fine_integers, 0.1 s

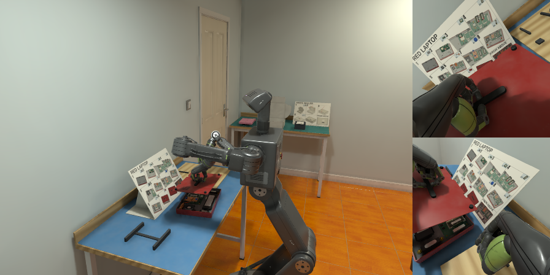R 439 -272 143, -23 29 -93, 79 61 -1, 0, tips 21 44 80, 17 47 124, 6 44 74, -10 40 66, -22 39 60. L 386 -30 138, 0 1 -100, -100 -6 0, 2, tips 18 -36 106, 19 -61 108, 6 -45 62, -10 -43 56, -22 -42 51. Base. Camera -201 1395 877, 34 -90 -29, -94 -35 0
43879,-27242,14261,-12315,-24979,-2315,0,2137,4431,8035,1727,4729,12436,581,4387,7406,-1000,4035,6591,-2225,3893,6002,38615,-3001,13768,-22863,21444,73,174,1800,-3611,10583,1870,-6090,10787,628,-4479,6238,-1005,-4306,5566,-2205,-4213,5072,0,0,0

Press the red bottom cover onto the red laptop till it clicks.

43858,-27248,14255,-12314,-24978,-2309,0,2134,4443,8041,1662,4849,12499,581,4390,7402,-999,4042,6592,-2224,3897,5998,38401,-3813,9584,-23328,21023,-9,0,1879,-4420,10142,1994,-5227,10351,628,-4481,6230,-1017,-4333,5556,-2152,-4171,5106,3,-11,2
